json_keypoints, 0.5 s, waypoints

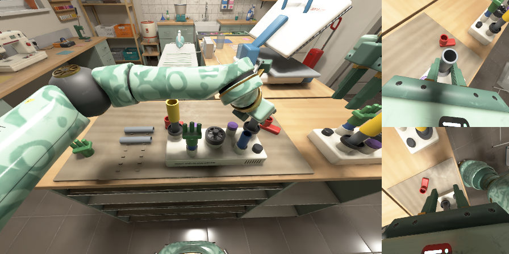R 413 -387 255, -8 1 -100, -98 19 8, 38. L 467 -224 164, 36 -61 -70, -87 -50 -1, 27. Base. Camera 164 -3 430, 69 -2 -72, -3 -100 0
{"right": {"points": [422.4, -387.8, 374.6, 441.9, -392.3, 252.8, 384.8, -381.3, 257.2]}, "left": {"points": [423.6, -150.4, 248.7, 446.4, -235.4, 163.9, 487.1, -212.1, 164.4]}, "base": [0.0, 0.0, 0.000]}

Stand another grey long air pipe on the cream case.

{"right": {"points": [422.5, -387.8, 374.6, 442.0, -392.2, 252.7, 384.9, -381.3, 257.1]}, "left": {"points": [423.4, -150.7, 223.2, 448.9, -234.4, 138.5, 484.4, -214.0, 139.0]}, "base": [-0.1, 0.1, 0.000]}
